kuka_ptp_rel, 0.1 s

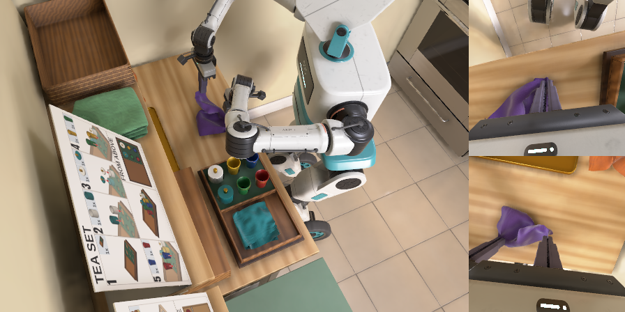R joints 101 41 -107 104 92 -76 42, 469 -174 88, 7 2 -100, 34 -94 1, 2. L joints 94 4 -111 105 -101 69 119, 371 -43 16, 15 -4 -99, -27 96 -8, 6. Torso joints 282. Base. Camera 437 776 1230, -6 -49 -87, -100 7 3

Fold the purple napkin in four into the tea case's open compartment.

R: GRIP(0.0)
L: PTP_REL {A1 -0.03, A2 -0.15, A3 0.05, A4 -0.18, A5 0.04, A6 0.03, A7 -0.03}
L: GRIP(4.1)
